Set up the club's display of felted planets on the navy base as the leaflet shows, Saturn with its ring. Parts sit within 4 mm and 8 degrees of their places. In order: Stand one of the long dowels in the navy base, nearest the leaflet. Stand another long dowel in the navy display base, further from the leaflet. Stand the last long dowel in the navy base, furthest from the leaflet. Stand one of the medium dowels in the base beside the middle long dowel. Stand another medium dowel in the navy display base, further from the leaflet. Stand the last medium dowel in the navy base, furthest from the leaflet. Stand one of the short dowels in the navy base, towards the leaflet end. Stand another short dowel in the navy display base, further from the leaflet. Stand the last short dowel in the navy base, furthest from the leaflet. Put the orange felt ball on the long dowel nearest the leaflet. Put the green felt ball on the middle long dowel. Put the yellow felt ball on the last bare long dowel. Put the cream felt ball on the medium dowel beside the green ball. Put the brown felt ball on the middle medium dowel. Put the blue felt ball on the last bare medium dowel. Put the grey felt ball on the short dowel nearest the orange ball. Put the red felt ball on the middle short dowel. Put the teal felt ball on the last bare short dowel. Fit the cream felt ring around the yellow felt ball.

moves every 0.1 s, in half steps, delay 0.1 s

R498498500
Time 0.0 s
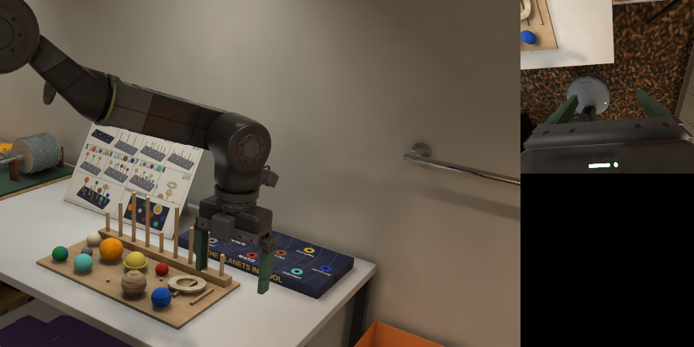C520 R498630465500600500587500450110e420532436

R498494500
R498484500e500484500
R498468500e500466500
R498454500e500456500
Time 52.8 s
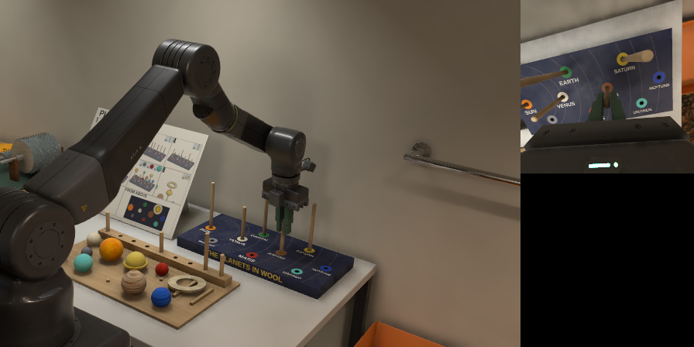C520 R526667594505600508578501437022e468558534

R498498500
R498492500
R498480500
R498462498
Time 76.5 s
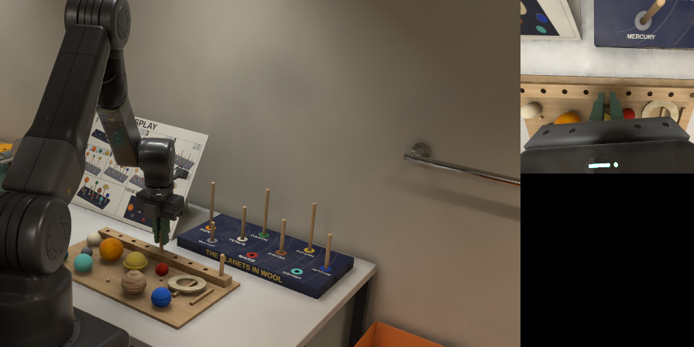C520 R451674584504600508591500458009e427538534

R512432498500502500500
R550442501500504500500
R588464505500506500500
R612486506500510502500
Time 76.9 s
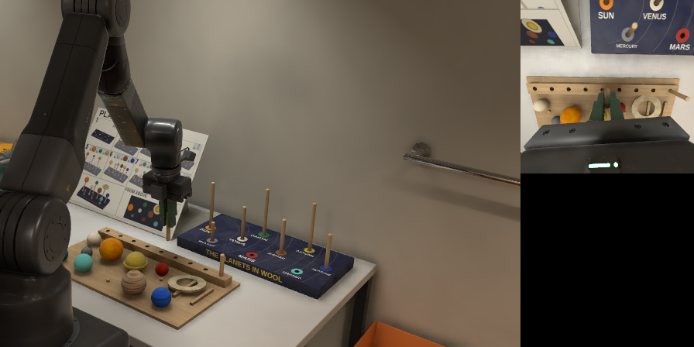C520 R460662584504600508590500456009e432532528

R616496506500512500500
R616500506500512500500
R614500504500512498500
R612502504500512498500
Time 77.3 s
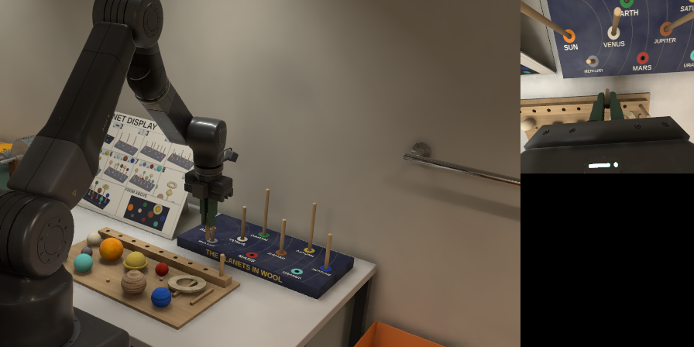C520 R482662586504600507586501449009e442536529

R606504506500512498500
R590514507502508500500
R570522503502504500500
R544526501500502498500
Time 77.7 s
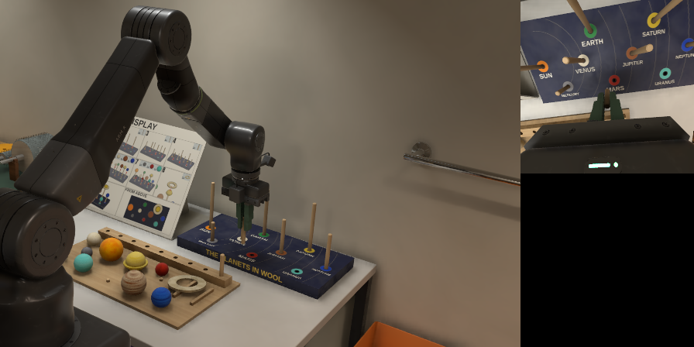C520 R503664588504600507582501443009e455543530

R520524500
R504514498
R500504498
hold
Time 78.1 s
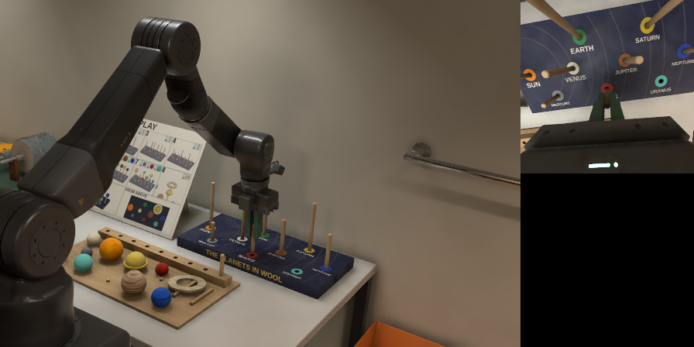C520 R507669588505600507582500443009e459548532

hold
hold
hold
R498498500
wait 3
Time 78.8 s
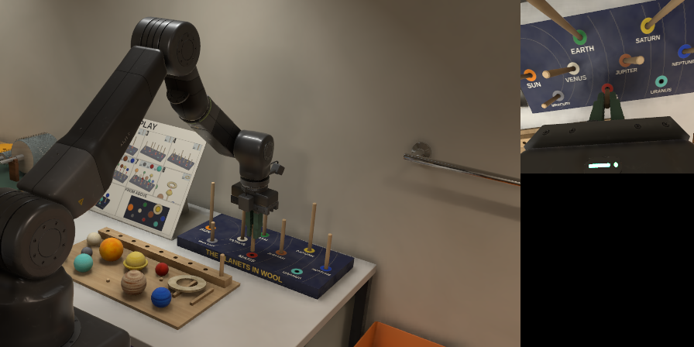C520 R507669588505600507582500443009e459548532

R498500498
R498506498
R498510498
R500510498
R500510498
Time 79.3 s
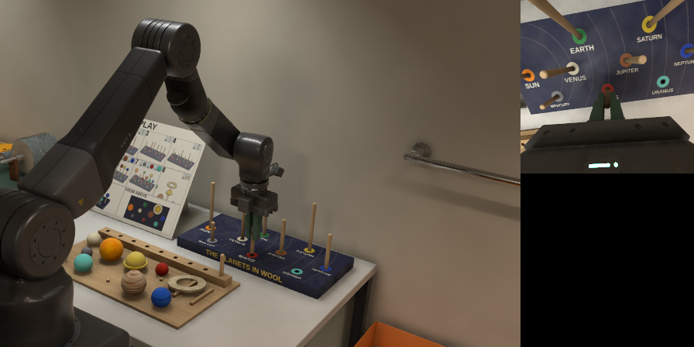C520 R507671588505600507582500443009e459549533

R500510498
R498510498
R498510498
R500510498
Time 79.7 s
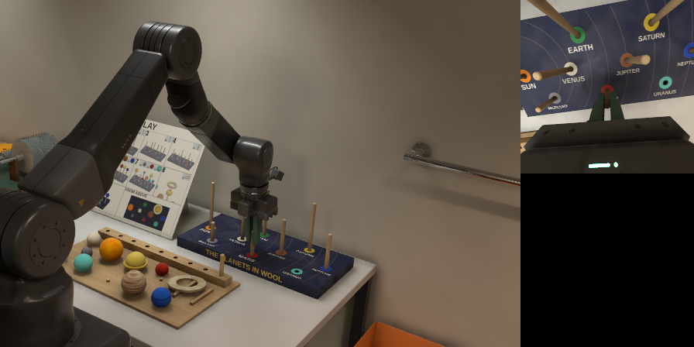C520 R507673588505600507582500443009e459550534

R500510500
R500510500
R498510498
R498510498
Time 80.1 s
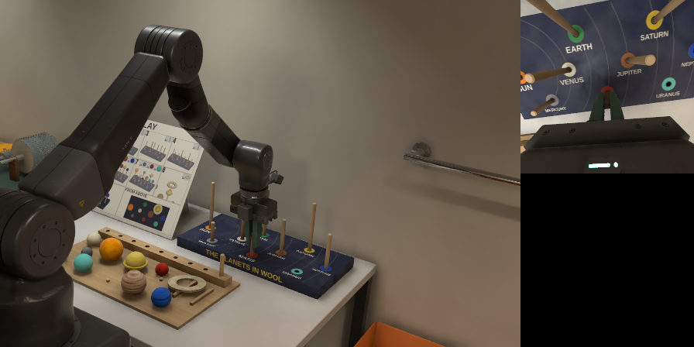C520 R507675588505600507582500443009e460551535

R500508498
R500504498
hold
hold
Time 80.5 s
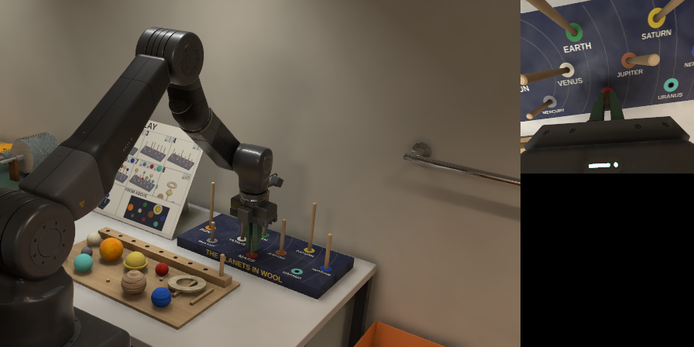C520 R507677588505600507582500443009e460553535

R498498500500500500513
hold
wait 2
R500500498
hold
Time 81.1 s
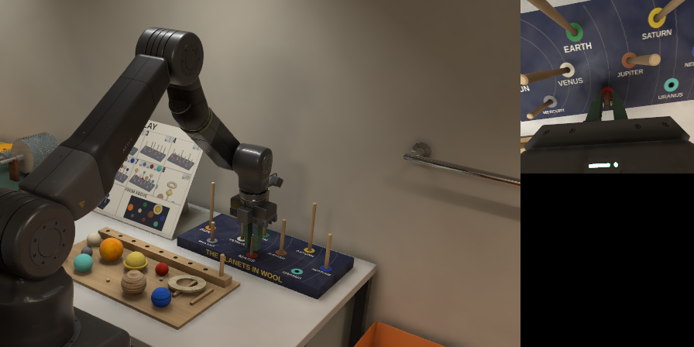C520 R507677588505600507582500443022e460553535

R500494498
R498484498
R498470498
R500452498
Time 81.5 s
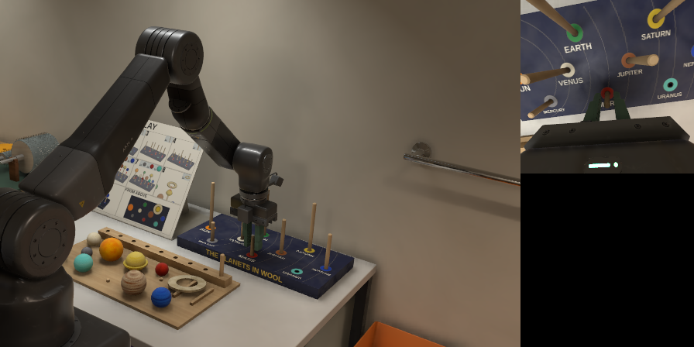C520 R507676588505600507582500443022e460552535

R496440492
R484436470
R467442448500498500503
R455460429500496500500
